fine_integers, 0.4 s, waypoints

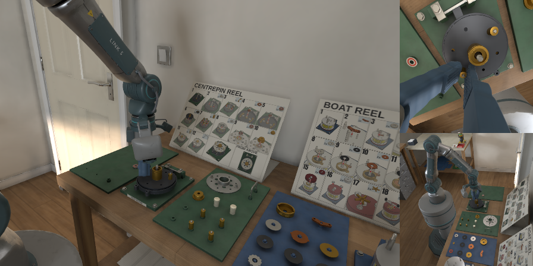R 243 -326 60, -4 1 -100, -99 12 4, 10. Base. Camera -368 -244 431, 86 -35 -37, -35 -93 7
24275,-32642,6011,20640,-23340,-493,1032,0,0,0

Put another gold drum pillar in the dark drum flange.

24276,-32571,5303,20639,-23340,-506,793,4,5,0
